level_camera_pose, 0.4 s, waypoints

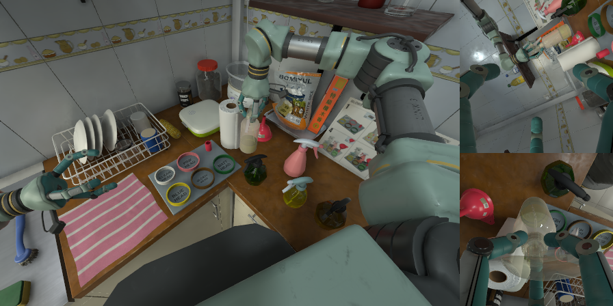R 81 387 516, -1 100 1, -86 -1 -51, 27, tips 0 -21 146, 15 11 145, -22 12 147. L -340 383 259, 88 0 47, 0 100 0, 103, tips 0 60 146, 51 -30 147, -52 -29 147. Base. Head -22 49. Camera 673, 0 75 66, 100 0 0
R520597379499600501414499449027t500500500i500500500m500500500 L415596315588500547500600500103t500500500i500500500m500500500 B500500500 E500500

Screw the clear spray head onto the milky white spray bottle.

R532617390498600502401498490013t498516492i491495496m524480484 L410593313588500547500600500103
